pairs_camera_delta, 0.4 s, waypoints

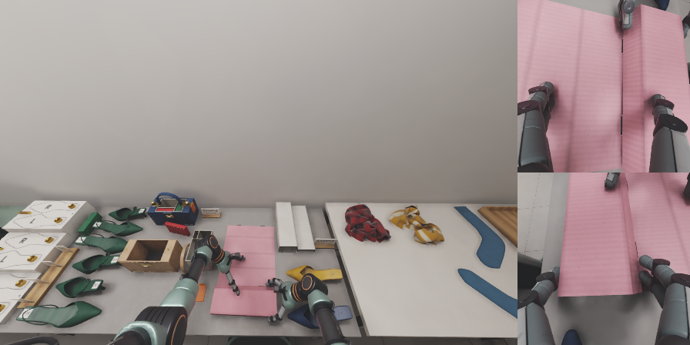R 49 539 731, -62 58 54, 3 -66 75, 102, tips 0 -64 145, 12 55 147, -12 56 146. L -89 469 797, 52 74 44, -4 53 -85, 126, tips 0 74 146, 12 -74 147, -12 -76 146. Base. Head 0 43. Camera 925, 0 -73 -68

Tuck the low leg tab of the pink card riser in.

R: position x=+1 y=+0 z=-2 grip=-33 thumb thumb_x=+0 thumb_y=+25 thumb_z=+1 index index_x=+0 index_y=-15 index_z=+1 middle middle_x=+0 middle_y=-14 middle_z=+1 | L: position x=+0 y=+5 z=-2 rotation rx=-2.4 ry=+0.0 rz=+0.0 grip=-1 thumb thumb_x=+0 thumb_y=+0 thumb_z=-1 index index_x=+0 index_y=+1 index_z=+0 middle middle_x=+0 middle_y=+6 middle_z=+3 | head pan=-0.1 tilt=+0.1
